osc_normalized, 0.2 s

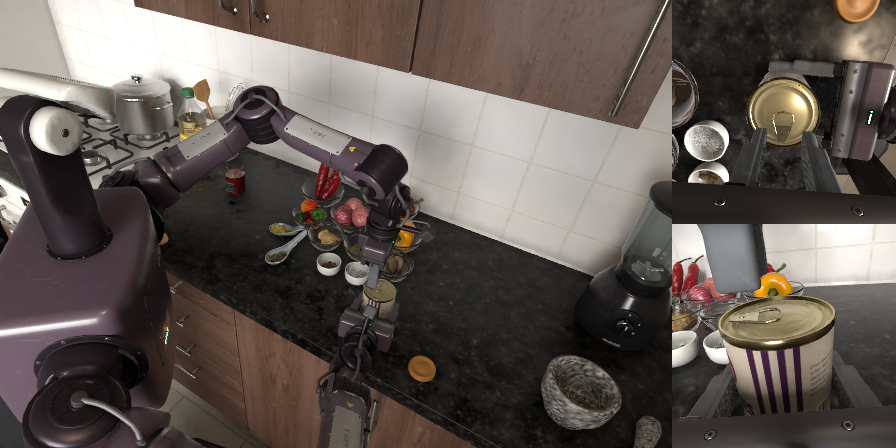R 563 103 54, 55 81 -17, 83 -56 0, 72. L 546 103 143, 0 0 -100, -57 -82 0, 30. Camera 267 -521 792, 22 76 -61, 97 -23 6

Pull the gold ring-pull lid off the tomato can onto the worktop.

[0.000, 0.000, 0.000, 0.000, 0.000, 0.000, -0.12, -0.001, 0.003, 0.000, 0.000, 0.000, 0.000, 0.45]
